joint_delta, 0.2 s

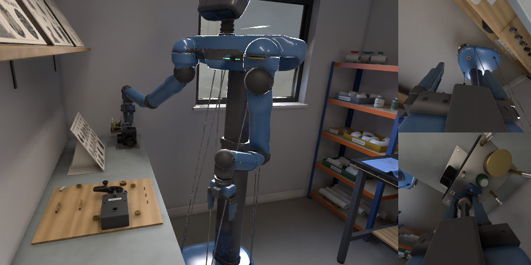R joints 94 51 50 0 -101 -110, 32 -838 1037, -1 0 -100, 28 -96 0, 39. L joints 5 -20 131 0 -110 -5, 299 234 939, 0 0 -100, 0 -100 0, 94. Torso joints 774. Base. Camera 1028 761 1541, -71 -64 -30, -68 73 4

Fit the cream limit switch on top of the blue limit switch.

R500499523501480500505 L500500500500500500500 B500500500
